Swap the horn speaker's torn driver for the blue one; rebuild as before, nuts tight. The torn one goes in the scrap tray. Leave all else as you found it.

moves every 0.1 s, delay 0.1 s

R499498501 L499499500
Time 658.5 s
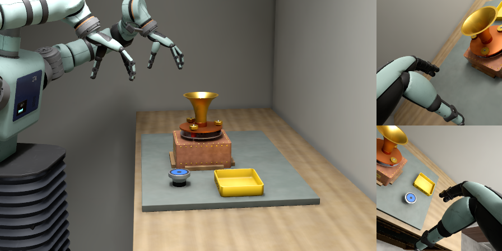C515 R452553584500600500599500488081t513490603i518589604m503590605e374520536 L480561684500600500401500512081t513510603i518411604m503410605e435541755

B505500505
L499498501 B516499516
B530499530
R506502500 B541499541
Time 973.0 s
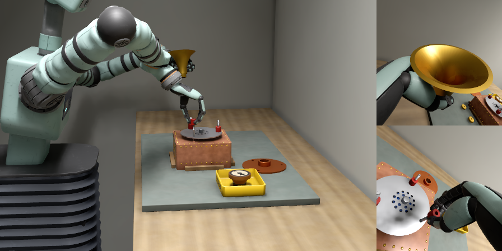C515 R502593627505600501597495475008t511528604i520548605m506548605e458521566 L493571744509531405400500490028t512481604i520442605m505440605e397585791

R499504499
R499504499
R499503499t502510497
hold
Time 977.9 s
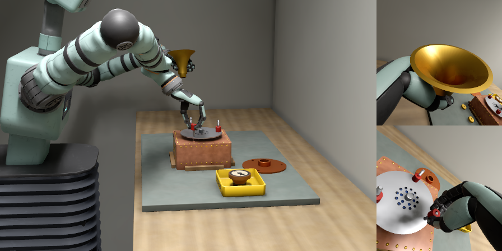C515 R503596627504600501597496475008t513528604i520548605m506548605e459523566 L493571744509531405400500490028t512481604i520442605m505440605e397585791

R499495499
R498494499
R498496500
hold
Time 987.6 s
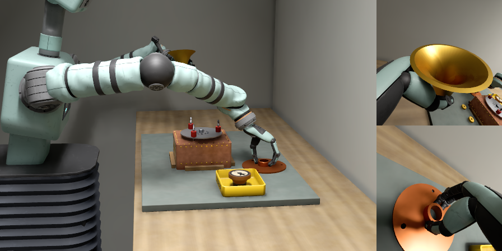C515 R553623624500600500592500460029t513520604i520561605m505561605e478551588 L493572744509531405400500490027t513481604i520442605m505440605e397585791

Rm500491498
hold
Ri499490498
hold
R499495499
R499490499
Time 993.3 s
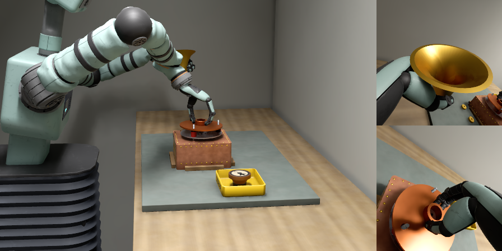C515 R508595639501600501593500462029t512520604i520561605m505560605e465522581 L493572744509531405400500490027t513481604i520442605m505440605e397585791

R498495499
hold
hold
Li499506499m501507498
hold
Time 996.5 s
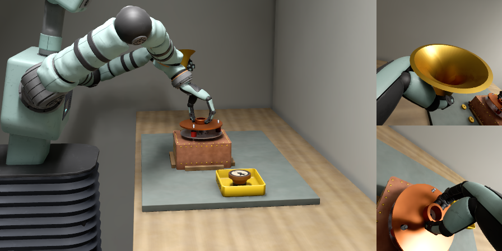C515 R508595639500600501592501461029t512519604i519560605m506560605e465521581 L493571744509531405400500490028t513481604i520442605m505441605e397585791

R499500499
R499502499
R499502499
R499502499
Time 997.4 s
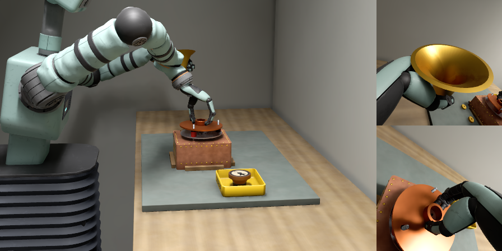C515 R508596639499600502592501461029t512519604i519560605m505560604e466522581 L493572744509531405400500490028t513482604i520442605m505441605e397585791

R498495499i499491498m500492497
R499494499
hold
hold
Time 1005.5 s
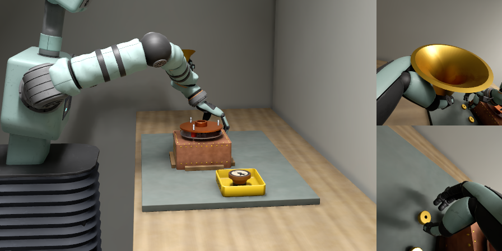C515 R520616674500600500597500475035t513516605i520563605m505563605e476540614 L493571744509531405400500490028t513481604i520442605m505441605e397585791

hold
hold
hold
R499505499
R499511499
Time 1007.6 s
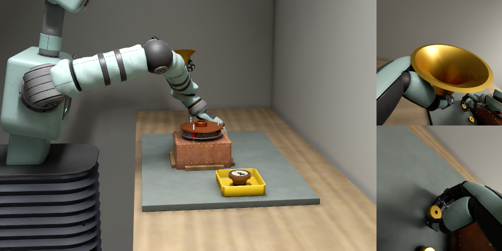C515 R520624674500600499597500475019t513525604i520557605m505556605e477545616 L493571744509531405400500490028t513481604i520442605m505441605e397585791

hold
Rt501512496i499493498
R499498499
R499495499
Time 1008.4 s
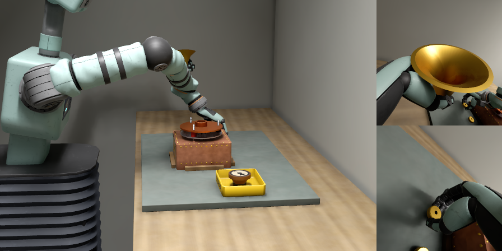C515 R520618673500600500598500480019t513524604i520556605m506555605e476541613 L493571744509531405400500490028t513481604i520442605m505441605e397585791

R499465493500487500500
R499457486500483500500e496481469
R499453478500480500500
R499454468500478500500
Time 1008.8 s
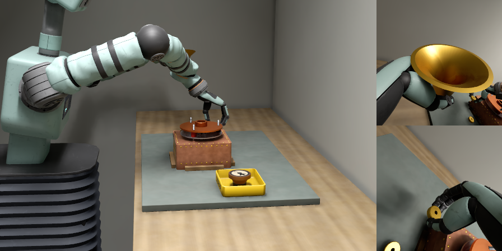C515 R520601668500600500600500505019t513524604i520556605m506555605e474531599 L493571744509531405400501490028t513481604i520442605m505441605e396585791

R499460461500478500500
R500470456500479501500
R500480455500481501500
R500491460500484500500
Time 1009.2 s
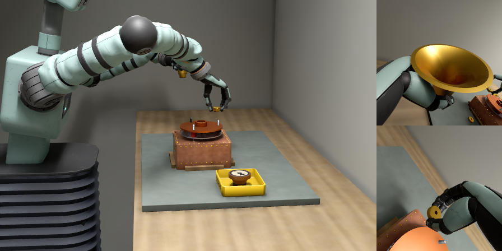C515 R520588650500600500593500536019t513524604i520556605m506555605e467528575 L493571744509531405400500490028t513481604i520442605m505441605e396585791

R499500468500487500500
R499508480500491501500
R500511489500495501500
R500507495500497500500
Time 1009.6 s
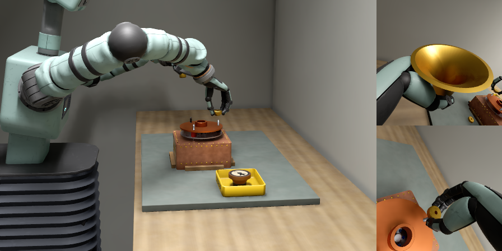C515 R521591640500600500587500550019t513524604i520556605m506555605e464531565 L493571744509531405400500490028t513481604i520442605m505441605e396585791

R499502498
hold
hold
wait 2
R499500499
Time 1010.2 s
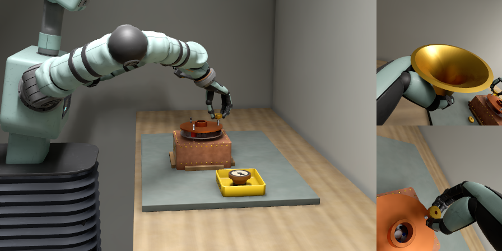C515 R521591640500600500586500551019t513524604i520556605m506555605e464532565 L493571744509531405400500490028t513481604i520442605m505441605e396585791

R499502499
R499502499
R499502499
R498502499
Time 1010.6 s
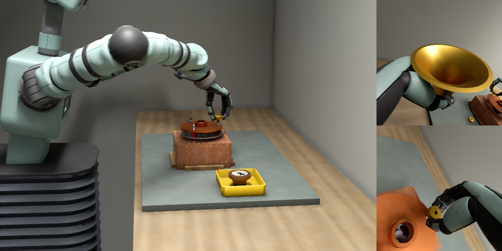C515 R521593640500600500586500551019t513524604i520556605m506555605e464532565 L493571744509531405400500490028t513481604i520442605m505441605e396585791

R498502499
hold
hold
R498499499
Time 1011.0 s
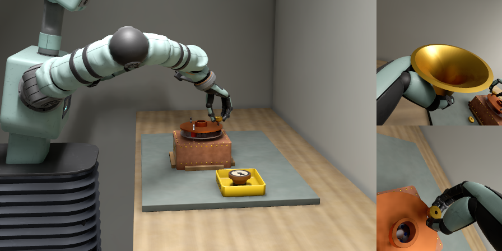C515 R521594640500600500586500551019t513524604i520556605m506555605e464533565 L493571744509531405400500490028t513481604i520442605m505441605e396585791

hold
Rt501515496i500492498m499492497
R499501499t501518494i499491497m499491496
R499503499i499490497
R499504499t502518494
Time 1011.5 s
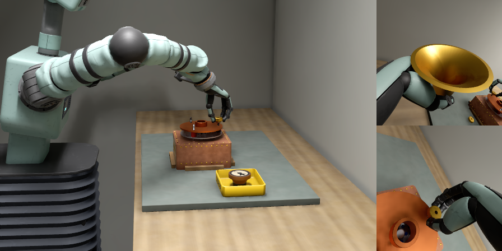C515 R521595640500600500586500551018t512525604i520556605m505555605e464533565 L493571744509531405400500490028t513481604i520442605m505441605e396585791

R499503499
hold
R498499500500504500500
R498499500499524500500
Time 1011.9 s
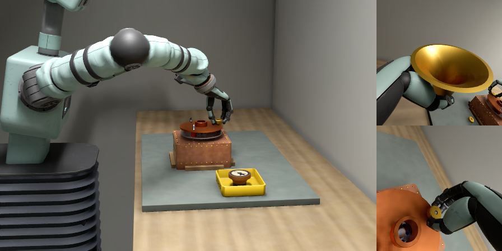C515 R521596640500600500587500549018t512525604i521556605m505554605e465534565 L493571744509531405400500490028t513481604i520442605m505441605e396585791

R498499500499546500500
R499499501500556500500
R499499501500557499500
R499499500500558499500
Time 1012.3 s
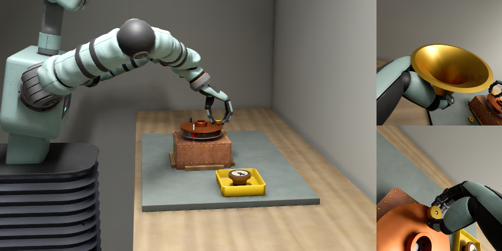C515 R521596640499600500597501474018t511525604i521555605m505554605e469528580 L493571744509531405400501490028t513481604i520442605m505441605e397585791

R500499500499558499500t505518494
R500499500499557500500
R500498499500557500500
R500499499500558499500
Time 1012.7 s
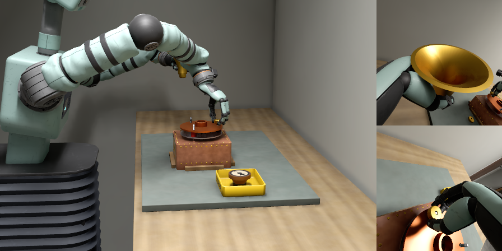C515 R521596640499600500543501410018t511524604i521555605m505554604e472528602 L493571744509531405400500490028t513481604i520442605m505441605e397585791

R500499499499558499500
R500499498499558500500t506519494
R500499498500558500500
R499499497500557499500
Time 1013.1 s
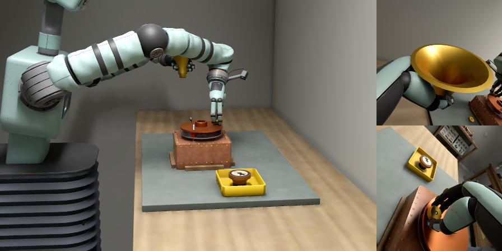C515 R521596641499600500457499410018t511524604i521555605m505554604e474537618 L493572744509531405400500490028t513481604i520442605m505441605e397585791

R499500496500555499500
R498500497500544499500e502528522
R497499497500532499500t506518494m500493497
R497499497500521499500
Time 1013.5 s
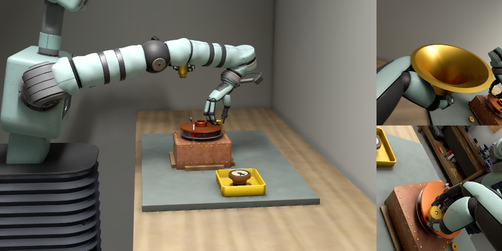C515 R521596641500600500410500456018t512524604i521555605m505554604e474547625 L493572744509531405400500490028t513481604i520442605m505441605e397585791

R497499497501510499500
hold
hold
R496499497500500500500
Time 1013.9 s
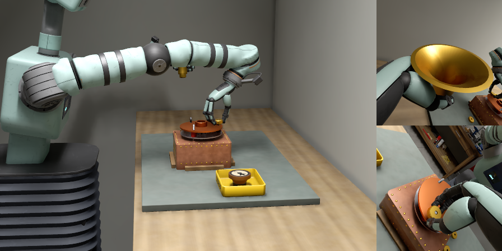C515 R521596641501600500407501464018t513524604i521555605m505554604e475548624 L493571744509531405400500490028t513481604i520442605m505441605e396585791

hold
hold
R496499496500518500500
R497499495500535500500
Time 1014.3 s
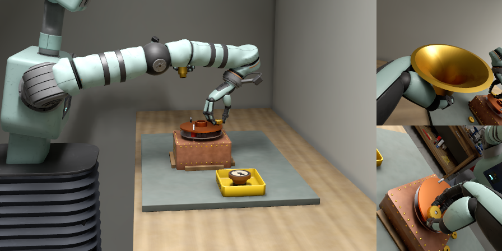C515 R521596641501600500403501474018t513524604i521555605m505553604e475548623 L493572744509531405400500490028t513481604i520442605m505441605e396585791

R497499494500539501500e506501472
R496499493500538500500t505520494i498491497e507490458
R497499494500542499500
R497499494501549499500
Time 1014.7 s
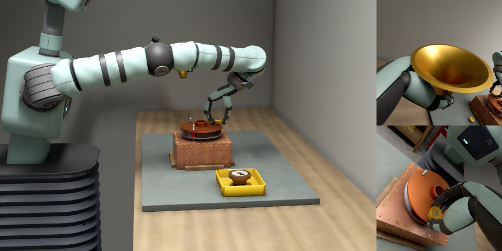C515 R521596640500600499406501533018t511524604i520555605m504554604e478544606 L493572744509531405400500490028t513481604i520442605m505441605e396585791

R496499495501554499500
R497498496501557500500
R498498497502558500500
R497498498501559500500m501489497e478481454 Le503500500
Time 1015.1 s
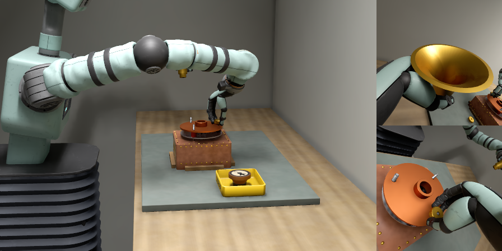C515 R521596639500600499461501592018t513526604i520555605m504557605e473538579 L493571744509531405400500490028t513481604i520442605m505441605e396585791

R497498498501558500500
R497499498501558499500
R497498498502543499500t504516494m500489496
R497498498502519500500t503515495m500490497
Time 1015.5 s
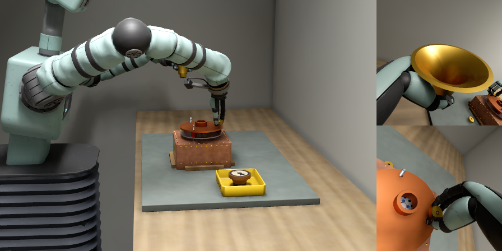C515 R520596640500600500538500592018t514526604i520556605m505557605e463525571 L493571744509531405400500490028t513481604i520442605m505441605e396585791

Rt502514495i498491498m500491497
Rt502513495m500490496
Rt502513496i498492498
R498498497500501500500t501506499i499496499m500495499
Rt500500501i500500499m500500501
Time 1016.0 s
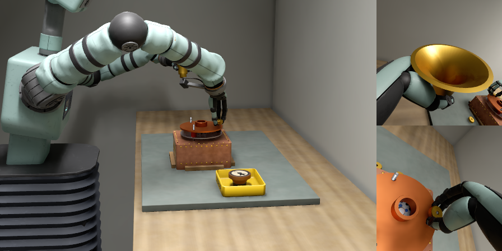C515 R520596640500600500542500591018t514526604i520556605m505557605e463524571 L493572744509531405400500490028t513481604i520442605m505441605e396585791

R498499498499485500500t500499500i500501500m500501500
R498499498499461500500t500499500i500501500m500501500
R499499497500447500500t500498499i500502500m500501499
R500499498501443501500t500496500i500503500m500502499
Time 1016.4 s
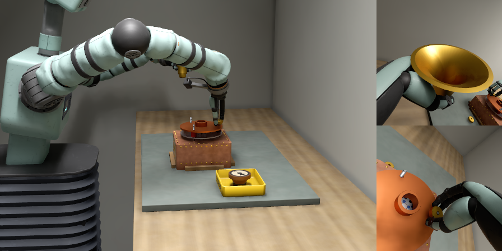C515 R520596639500600499505501600023t514524605i520558605m505560606e469534572 L493571744509531405400501490028t513481604i520442605m505441605e396585791

R499499499500442501500t500494500i500505500m500503499
R498499500500443500500i500504500
R497499500500444500500t499496500i500501500m500501500
R497499499499446500500t499498500i500498500m500498500
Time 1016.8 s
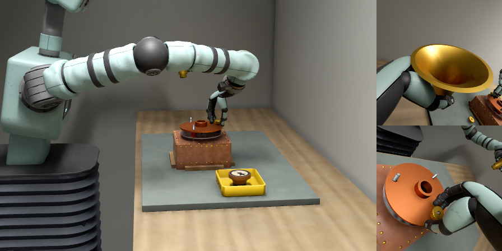C515 R521596639500600500427500568032t514519605i520563605m505563605e477543594 L493571744509531405400500490028t513481604i520442605m505441605e396585791

R498498499499453500500
R498497500499463500500
R497497500499469500500
R496498499499471499500e494508533
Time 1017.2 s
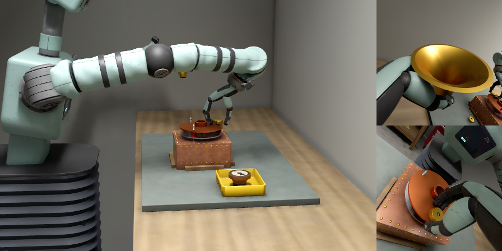C515 R521596640499600500400499510031t513518605i520561605m505561605e477549616 L493572744509531405400500490028t513481604i520442605m505441605e396585791

R495499499500467499500e492498526
R495499498500456500500e493491520
R496500496499447500500e495480505
R497500496500443500500m501505501e495470493
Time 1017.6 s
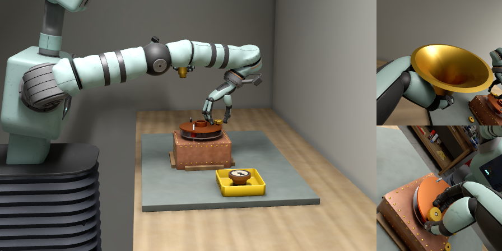C515 R521596640499600500412499453029t513518605i520561605m505557604e474543623 L493572744509531405400500490028t513481604i520442605m505441605e396585791

R498498498501442499500e495467486
R498497499500443499500m500501500
R498498500500443499500
R498498500501444500500
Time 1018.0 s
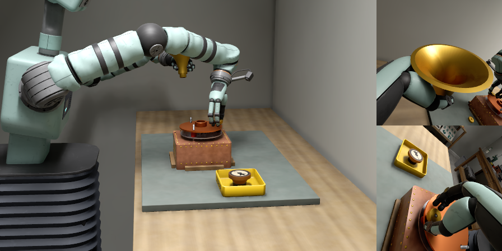C515 R521596639500600499481499402032t513517605i520561605m506562605e471529614 L493571744509531405400500490028t513481604i520442605m505441605e396585791

R498498499501444500500
R498499499500444500500
R498499499500444500500
R498498498500444500500
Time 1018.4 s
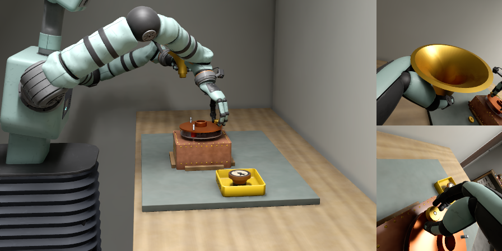C515 R520596640500600499562499422032t513517605i520561605m505562605e468520598 L493571744509531405400500490028t513481604i520442605m505441605e396585791

R498499498501444501500e494504449
R499499499501444501500
R499499498501443500500
R499499497501444500500
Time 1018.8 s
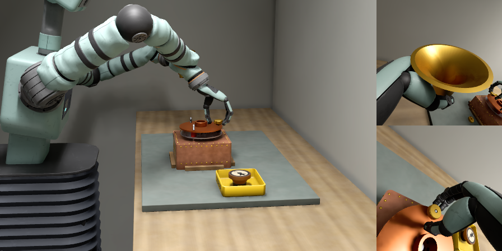C515 R520596640500600499600500498032t513517605i520561605m505562605e464523576 L493571744509531405400500490028t513481604i520442605m505441605e396585791

R500499497501453500500t500505500m500496500
R500499498501476500500m500495500
Rt500505500m500495500
Rt500501500i499499500m500499500
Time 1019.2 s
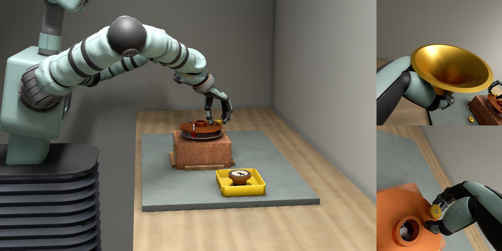C515 R520596639501600500587500550026t513521605i521561605m505559605e463527568 L493571744509531405400500490028t513481604i520442605m505441605e396585791

R499499499500511500500t500506498i499496499m500497498
R499499499500532501500t501513496i499493498m500494497
R499499499500548501500t502518494i499490498m500491497
R499499499500555499500t502515495
